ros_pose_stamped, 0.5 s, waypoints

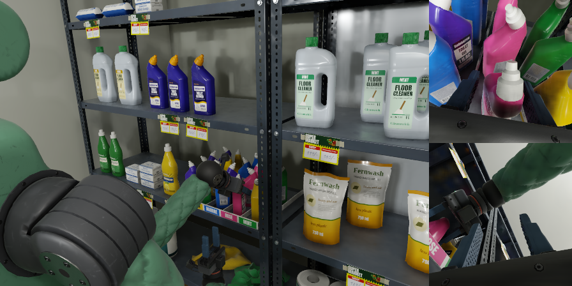R 702 -102 -2, -1 -1 100, -99 10 0, 55. L 880 -149 92, 78 -21 -59, -26 -97 0, 59. Base. Camera -236 -583 642, 86 41 -29, 41 -91 -6
right_pose: {position: {x: 0.7017, y: -0.1023, z: -0.0018}, orientation: {x: 0.001, y: -0.004, z: 0.669, w: 0.743}}
right_gripper: {position: 0.0547}
left_pose: {position: {x: 0.8804, y: -0.1485, z: 0.0919}, orientation: {x: 0.884, y: -0.118, z: 0.448, w: 0.059}}
left_gripper: {position: 0.0589}
base: {forward: 0.0000, left: 0.0000, turn_left: 0.000}

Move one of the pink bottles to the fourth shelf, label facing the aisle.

right_pose: {position: {x: 0.7014, y: -0.1023, z: -0.0015}, orientation: {x: 0.000, y: -0.004, z: 0.669, w: 0.743}}
left_pose: {position: {x: 0.8803, y: -0.1482, z: 0.0917}, orientation: {x: 0.884, y: -0.118, z: 0.449, w: 0.059}}
left_gripper: {position: 0.0121}
